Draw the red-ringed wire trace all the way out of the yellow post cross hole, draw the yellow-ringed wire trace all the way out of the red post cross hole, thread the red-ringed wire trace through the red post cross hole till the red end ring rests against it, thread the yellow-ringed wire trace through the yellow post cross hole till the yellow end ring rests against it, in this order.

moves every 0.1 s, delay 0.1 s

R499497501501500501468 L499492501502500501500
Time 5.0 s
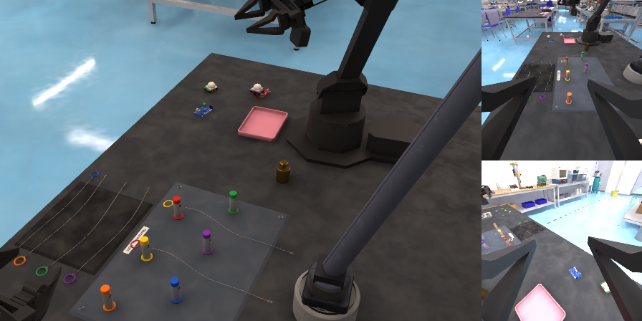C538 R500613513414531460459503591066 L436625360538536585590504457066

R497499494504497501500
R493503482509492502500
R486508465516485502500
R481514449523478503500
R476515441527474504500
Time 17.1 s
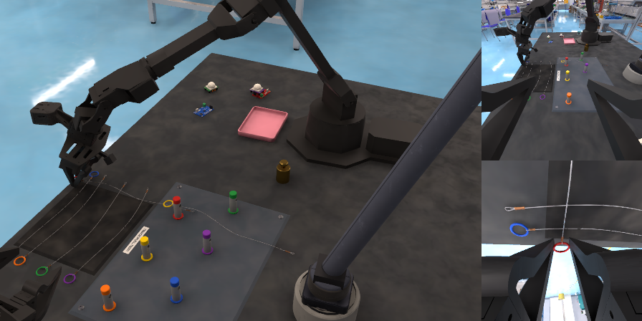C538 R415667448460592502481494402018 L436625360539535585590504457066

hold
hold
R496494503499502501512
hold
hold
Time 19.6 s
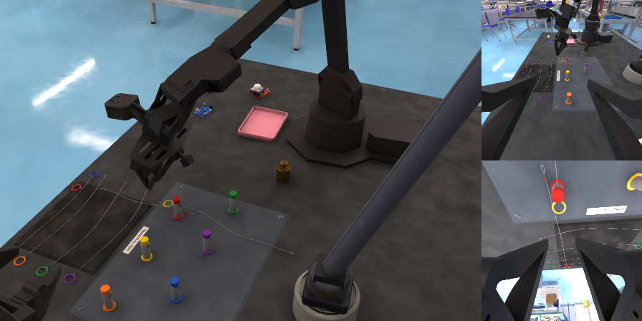C538 R459651432469593517457502410034 L436625360539535585590504457066

R503487498
hold
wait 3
R502499494498499502500
R506511492
R508522490
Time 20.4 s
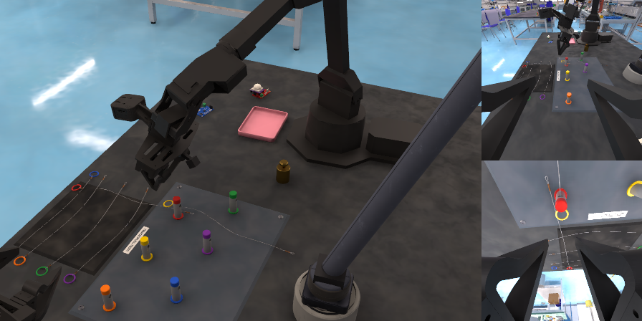C538 R461651432468593517456502410034 L436625360539535585590504457066

R509528491499498501500
R508526493
R505520495
R503512496
hold
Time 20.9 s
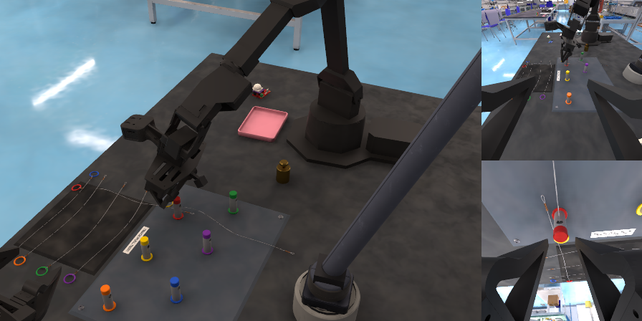C538 R464662430468593516457501410034 L436625360539535585590504457066

hold
hold
R500497497500499501482
hold
hold
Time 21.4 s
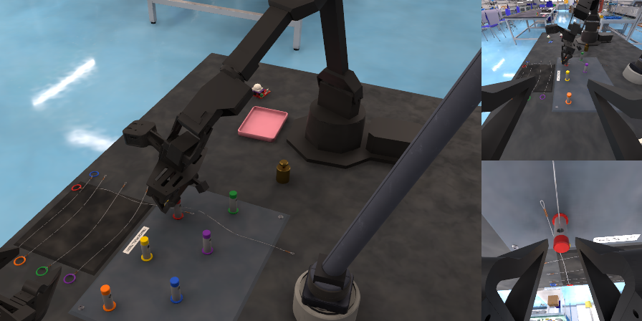C538 R464663430468593516457501410028 L436625360539535585590504457066

hold
hold
hold
R493494498499500502496
R485491500498500502500
R474490505498499504500
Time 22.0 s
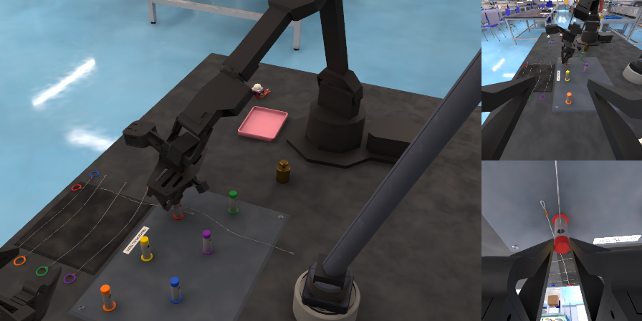C538 R464664430468593517457501410019 L436625360539535585590504457066

R463488511498500506500
R452488517498500509500
R445486520497500511500
R439484523496500513500
R436483524495500514500
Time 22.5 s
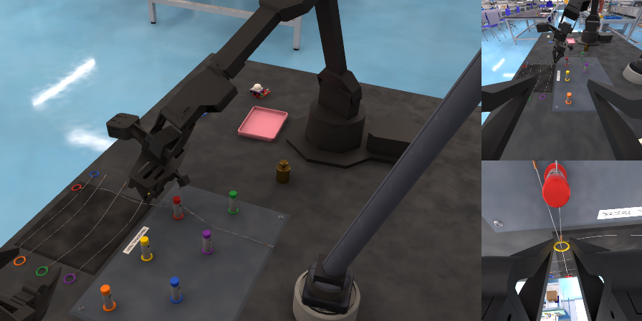C538 R450662435462591515458497409019 L436625360539535585590504457066

R436483525495500514500
R437485525496500513500
R440488523496500513500
R444492522496501512500
R452495518497500510500
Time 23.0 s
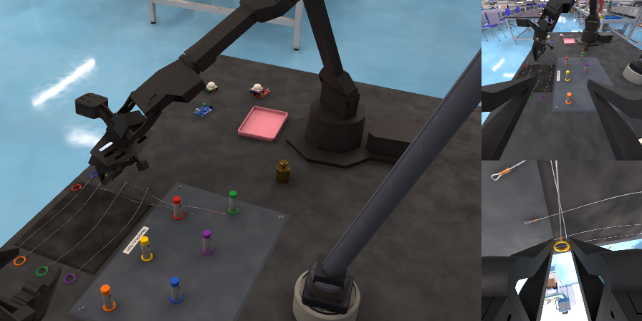C538 R428660445449585511458486410019 L436625360539535585590504457066

R461496514498500508500
R473494508
hold
hold
R492489499
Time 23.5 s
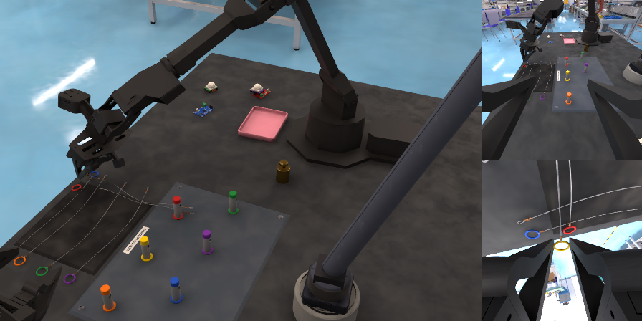C538 R418662450444582510459483411019 L436625360539535585590504457066

hold
hold
hold
R490489501499500503500
R487490502498500503500
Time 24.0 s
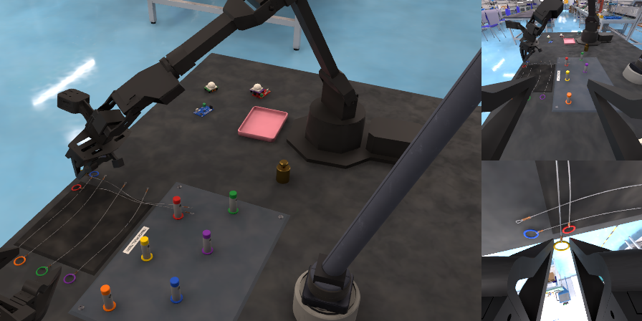C538 R418662450444582510459483411019 L436625360539535585590504457066

R485490504
R484490506499501502500
R482489507
R481489507
R479488507
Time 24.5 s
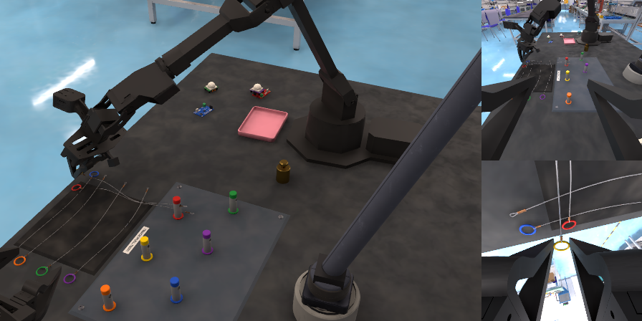C538 R415663452444583510459483411019 L436625360539535585590504457066

R476488509
R474488510
R474488510
R480488508
R486488505
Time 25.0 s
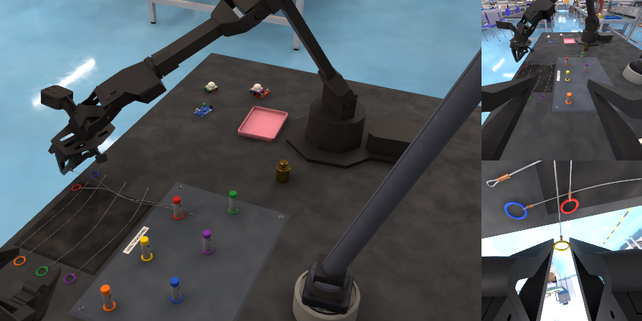C538 R408663455444583510459483411019 L436625360539535585590504457066

hold
hold
R493488501499500503500
hold
R493485499
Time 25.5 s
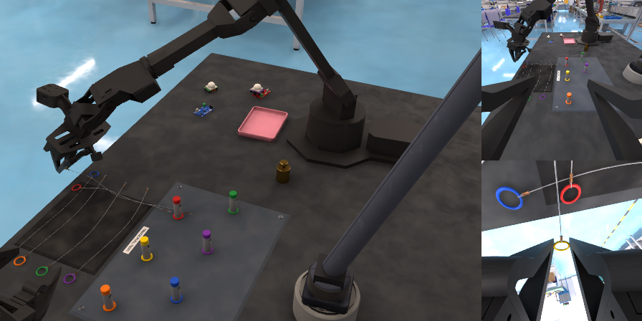C538 R407663455445583510458482411019 L436625360539535585590504457066

R495470493499499504500
R497452485
R500433477500499504500
R502416469501498504500
R506408466501498503500
